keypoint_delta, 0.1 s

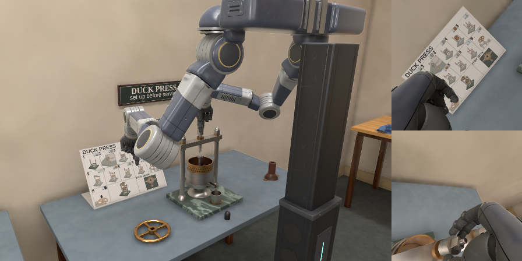R 30 379 1335, 0 100 0, 8 0 100, 28, tips 15 25 125, 23 68 126, 6 67 125, -10 43 56, -22 42 51. L -235 452 1112, 0 100 0, 35 0 -94, 31, tips 15 -15 124, 15 -78 125, 7 -44 74, -10 -40 66, -21 -40 59. Base. Camera 740, 1 28 96, 100 -2 0

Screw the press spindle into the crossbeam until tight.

R500502500519499493481499506t500497500i500506500m500506500r500499502l501498502 L500500500501500496498500505t500500501m500501499r500500499l500500500 B500500500
